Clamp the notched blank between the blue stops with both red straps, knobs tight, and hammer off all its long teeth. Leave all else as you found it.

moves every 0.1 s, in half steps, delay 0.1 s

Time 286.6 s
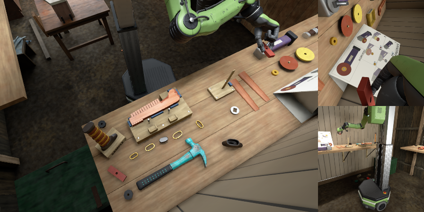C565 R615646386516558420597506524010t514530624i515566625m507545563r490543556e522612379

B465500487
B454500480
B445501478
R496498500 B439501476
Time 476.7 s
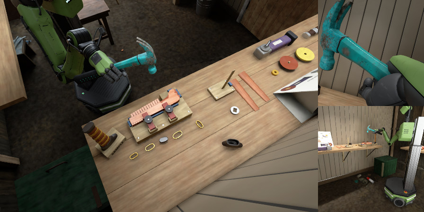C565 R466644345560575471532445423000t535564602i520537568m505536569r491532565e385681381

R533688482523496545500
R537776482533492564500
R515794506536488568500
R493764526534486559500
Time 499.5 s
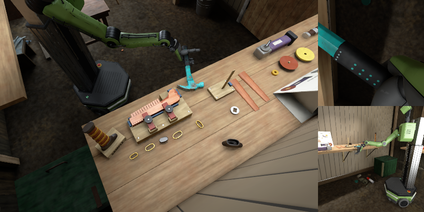C565 R553707431599509505491600496091t552511623i522618619m504617624r487613620e436678438

Rt492579456m500527483r496526482
Rt477552469m500513489
Rt479538481i500501499m500508492r499507493
Rt476526497i499474517m500492506r500499500
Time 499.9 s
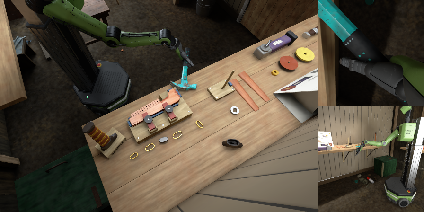C565 R554706431599509508491599492057t589574580i525643598m504651605r483642601e436678437

Rt475507511i498424516m500442523r502468519
Rt482486518i495406478m501398498r505416511
Rt475476518i496435446m501407454r507402468
Rt478480511m500452440r505436440
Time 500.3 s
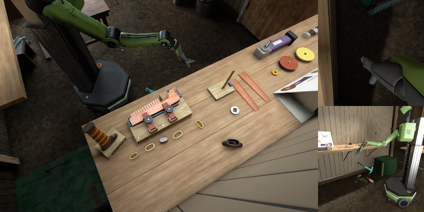C565 R553707431599509506491599495000t556585593i522550598m506565617r486578619e436678438

Rt483486506m500490466r502480453
Rt493493502i500500495
Rt497497500m500500495r500501494
Rt499498500
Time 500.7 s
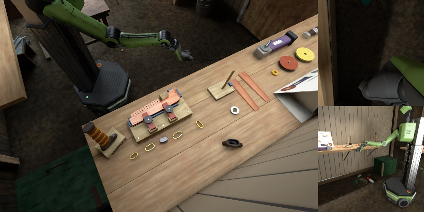C565 R553707431599509505491600496000t536568602i520542565m505540568r490536563e436678438

hold
Rr500500499
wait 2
Rt499495505i500495509m500500503
Rt497479517i500498535m500500521r500496510
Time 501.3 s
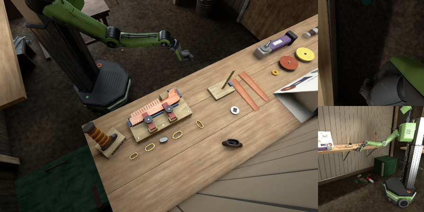C565 R553707431599509505491600496000t535565602i520541564m505540564r490537559e436678438

Rt490450524i501525557m499523551r499506541
Rt485437516i502561551m499554555r498542561
Rt487454506i503560525m499563536r499569548
Rt489469497i499536501m500543510r499555520
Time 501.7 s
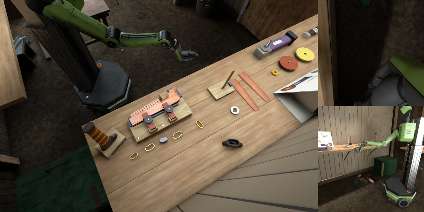C565 R553707431599509505491600496054t524509627i522581629m504575623r490558615e436678438

Ri499515496m500518500
Rm500507499r499513498
R497500500t498504500i500500499m500498499r499502498
R483504488491494503500t499512501i500490500m500490499r499492499
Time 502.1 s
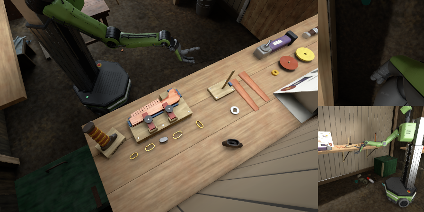C565 R553707431599509505491600496096t516489623i521603625m504605626r488603623e436678438

R464510474480488508500t499514501i500490500m500489500
R437516458467478512500t500505500i500492499m500489500r500496500
R414520447459472515500t500504500i500498499m500495500r500496500
R400524441455468516500m500499500r500496500
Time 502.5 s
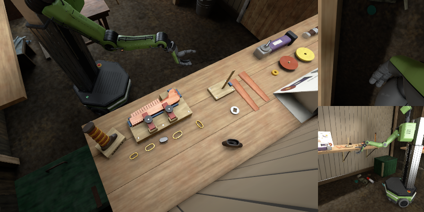C565 R546709426598515512487597482075t515502625i521591626m504593625r487594622e431684436

R396524439452466516500t500516500i500492500m500497500
R396526439452466516500t500504500i500497500m500498500
R398526441452466519500t500497500i500501500
R396522445454464522500
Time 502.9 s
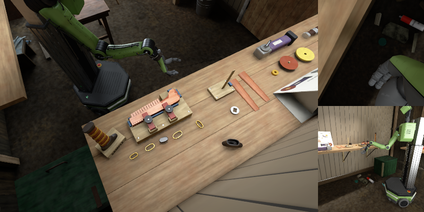C565 R521716413589536528485581443062t515511625i521586625m504589625r487590622e411697427

R395520449456464523500i500502500
R393518450457466525500
R393518450459466526500
R392516452459466526500
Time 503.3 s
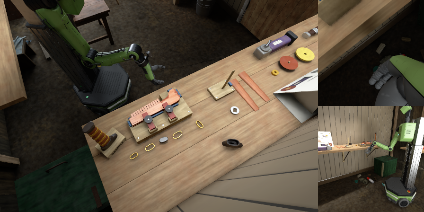C565 R501720404575558533489559420070t515504625i521589625m504589625r487590622e399701420

R392516452457464525500
R393516450457464525500
R396514448457464525500
R405514445459464526500
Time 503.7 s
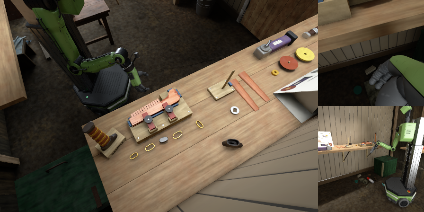C565 R475725392551582527506528404070t515504625i521589625m504589625r487590622e376702405

R410514442460464528500
R417512438460466531500
R423510432461466532500
R430506428461468535500
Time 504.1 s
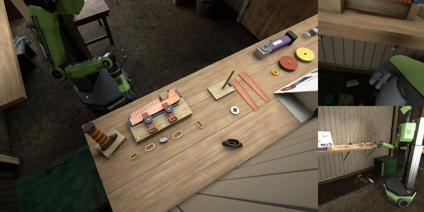C565 R458727381530594514526506404070t515504625i521589625m504589625r487590622e363696395

R437504427464472535500
R450500437471478531500
R464500451478484524500
R481498471488490514500
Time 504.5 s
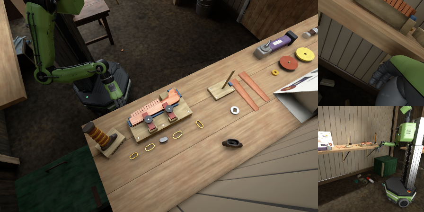C565 R443728364504600491547491412070t515504625i521589625m504589625r487590622e354685381

hold
hold
hold
R500500500500500500500 B497500496
